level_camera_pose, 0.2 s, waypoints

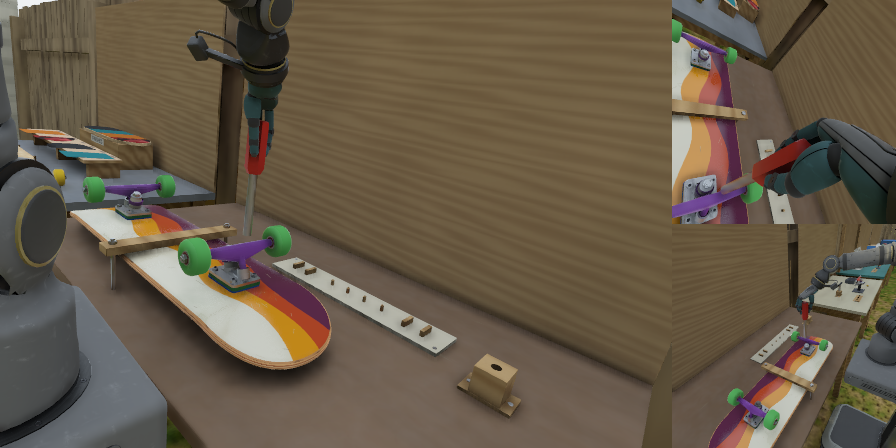R -117 75 633, -1 100 0, 4 0 100, 22, tips 12 26 105, 18 61 107, 3 59 108. Base. Camera 377, 4 28 96, 99 -14 0
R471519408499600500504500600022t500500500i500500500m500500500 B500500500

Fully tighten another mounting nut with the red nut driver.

R468519411498600501471499596007t501511497i499494499m501494499
